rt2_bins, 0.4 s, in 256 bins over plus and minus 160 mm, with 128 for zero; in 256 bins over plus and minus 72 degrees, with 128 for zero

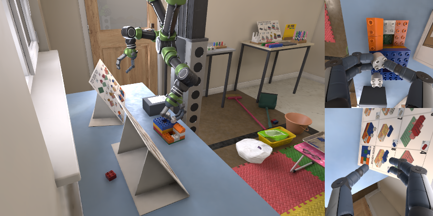R 268 -173 207, 53 10 -84, 84 -2 54, 46, tips 0 -32 146, 12 31 147, -12 32 147. L 169 358 77, 1 0 -100, 100 -1 1, 20, tips 0 19 127, 12 -19 130, -12 -19 130. Base. Camera 629 1199 660, -38 -80 -47, -91 42 1

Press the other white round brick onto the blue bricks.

0 128 128 128 128 128 128 162 128 128 128 128 128 128 128 128 128 128 128 129 128 128 128 216 128 129 129 128 127 129 128 127 129 128 128 128
